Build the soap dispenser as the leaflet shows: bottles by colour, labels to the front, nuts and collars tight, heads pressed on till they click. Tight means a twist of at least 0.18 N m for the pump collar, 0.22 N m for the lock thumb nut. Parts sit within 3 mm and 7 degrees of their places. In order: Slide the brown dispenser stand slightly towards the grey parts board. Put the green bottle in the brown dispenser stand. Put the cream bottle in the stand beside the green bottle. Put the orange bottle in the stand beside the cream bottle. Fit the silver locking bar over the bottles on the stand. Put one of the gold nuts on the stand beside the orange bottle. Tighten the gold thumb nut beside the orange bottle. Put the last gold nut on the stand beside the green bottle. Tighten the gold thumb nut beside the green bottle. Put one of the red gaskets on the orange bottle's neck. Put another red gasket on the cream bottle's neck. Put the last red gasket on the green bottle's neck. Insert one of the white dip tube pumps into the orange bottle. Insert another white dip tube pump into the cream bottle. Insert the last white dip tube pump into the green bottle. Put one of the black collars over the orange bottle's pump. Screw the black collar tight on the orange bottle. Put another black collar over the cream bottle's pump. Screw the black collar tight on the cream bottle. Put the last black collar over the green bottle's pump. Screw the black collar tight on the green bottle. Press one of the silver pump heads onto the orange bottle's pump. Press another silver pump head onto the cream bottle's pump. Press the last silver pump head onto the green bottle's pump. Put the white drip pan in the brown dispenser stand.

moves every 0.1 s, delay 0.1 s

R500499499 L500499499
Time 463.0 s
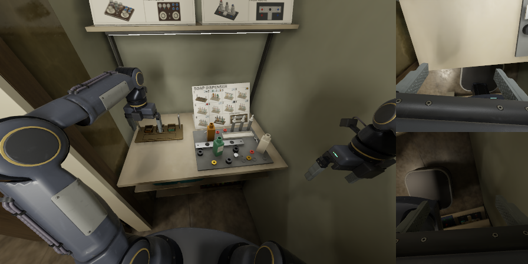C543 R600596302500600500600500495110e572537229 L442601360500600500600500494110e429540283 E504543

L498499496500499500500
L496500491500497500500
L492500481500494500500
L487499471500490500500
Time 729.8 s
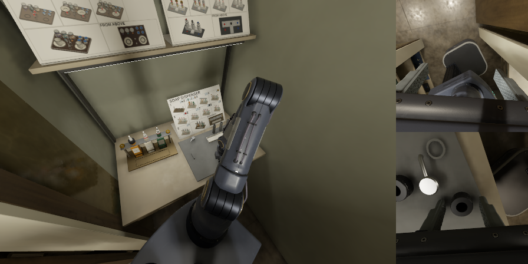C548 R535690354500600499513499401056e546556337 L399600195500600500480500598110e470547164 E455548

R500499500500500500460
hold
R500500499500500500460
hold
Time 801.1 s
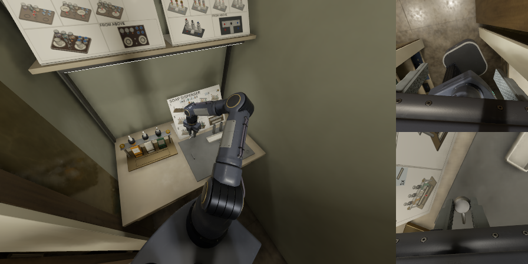C548 R487675401500600501587501450027e540579357 L399600195500600500480500598110e470547164 E455548

R464456479500488499500e486478493
R458462474500486500500e482483495
R456470473500485500500e480488498
R454474472499484500500e477493500
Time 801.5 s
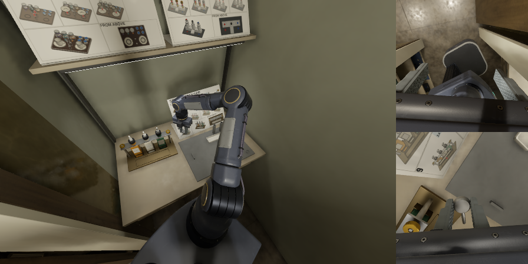C548 R471660391500600501595500467027e533572354 L399600195500600500480500598110e470547164 E455548

R451475474500484500500e474496502
R451476477500484500500e471499503
R448475478500483500500e467501503
R448476481500483500500e464504503
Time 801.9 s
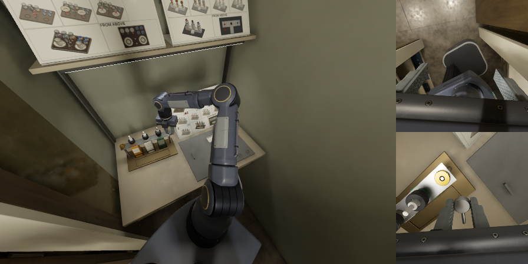C548 R453651383500600501599500487027e525571355 L399600195500600500480500598110e470547164 E455548

R447476483500483501500e461506502
R447476485500484501500e457507501
R445476488500484500500e453509498
R445476490501484500500e449511495
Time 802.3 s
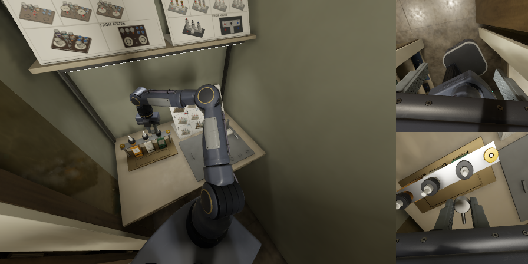C548 R431641376500600500599500511027e509573355 L399600195500600500480500598110e470547164 E455548

R447478492501484500500
R448479493500484501500
R454483494500486501500
R460488495501488501500
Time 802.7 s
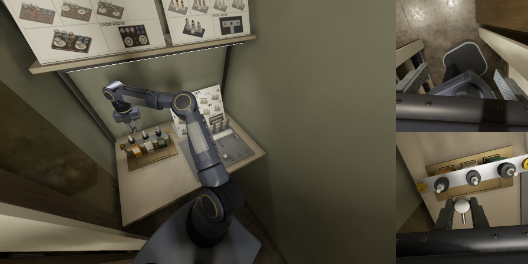C548 R410632372500600500594500533027e488578351 L399600195500600500480500598110e471547164 E455548

R473495496501492500500
R486501497500495500500
R495502499
hold
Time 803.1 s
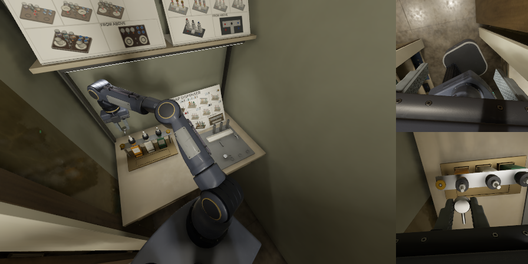C548 R400631371500600500590500543027e474582345 L399600195500600500480500598110e471547164 E455548

hold
hold
R501504500501504500500
R502510500500507500500
R502519500500508500500
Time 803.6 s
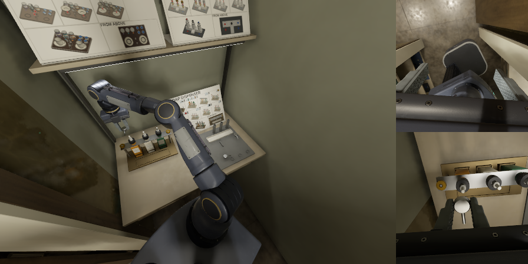C548 R399632371500600501592500540027e474582345 L399600195500600500480500598110e471547164 E455548

R502524500500507501500
R502521500
R502515500
R501509500
